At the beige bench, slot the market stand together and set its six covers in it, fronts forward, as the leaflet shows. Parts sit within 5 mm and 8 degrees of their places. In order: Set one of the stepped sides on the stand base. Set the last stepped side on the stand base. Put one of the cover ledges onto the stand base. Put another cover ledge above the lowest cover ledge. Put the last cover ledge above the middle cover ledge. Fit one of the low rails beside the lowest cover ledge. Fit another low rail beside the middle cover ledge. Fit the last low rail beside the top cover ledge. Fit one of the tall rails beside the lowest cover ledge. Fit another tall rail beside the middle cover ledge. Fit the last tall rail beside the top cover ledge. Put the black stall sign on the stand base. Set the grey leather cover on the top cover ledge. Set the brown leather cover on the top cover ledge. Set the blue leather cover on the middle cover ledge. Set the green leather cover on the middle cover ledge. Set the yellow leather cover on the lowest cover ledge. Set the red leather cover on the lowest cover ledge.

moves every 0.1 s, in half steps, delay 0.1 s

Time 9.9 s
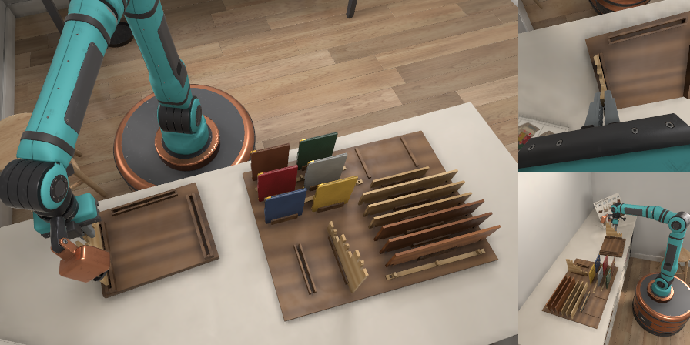C560 R399704327500600500594500533005

hold
hold
hold
R503496503
R505496504
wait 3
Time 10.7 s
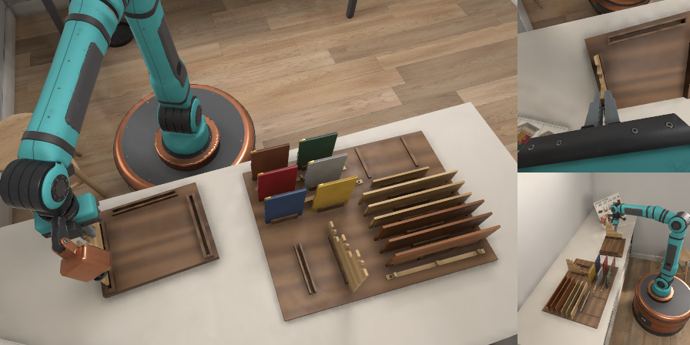C560 R400704327500600500594500533005

hold
R501500503498500499500
R500504500
R500508500496502498500
R500512500
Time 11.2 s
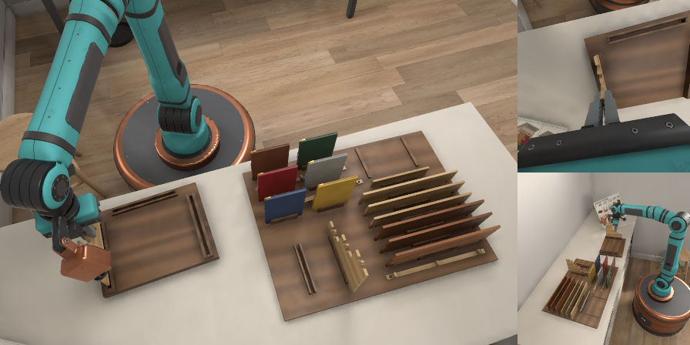C560 R400704327500600500594500533005

R502512501
R502512501
R501512503
R501514503
